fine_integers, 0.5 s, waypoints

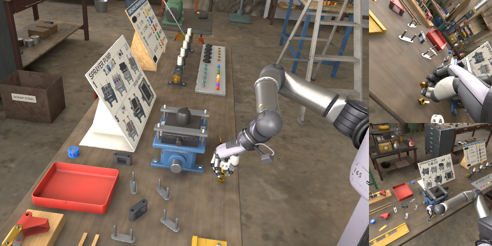R 487 -124 69, 0 0 -100, 95 -31 0, 9, tips 12 27 104, 20 48 105, 4 48 105, -8 36 47. Base. Camera 805 552 677, -23 -82 -52, -97 22 8
48698,-12385,6945,25462,18378,-74,861,1238,2682,10446,1953,4778,10546,445,4826,10536,-826,3616,4699,0,0,0

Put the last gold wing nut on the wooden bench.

48652,-12380,1296,25461,18402,-54,765,1236,2576,10445,1969,4871,10537,445,4927,10535,-824,3619,4691,2,6,0
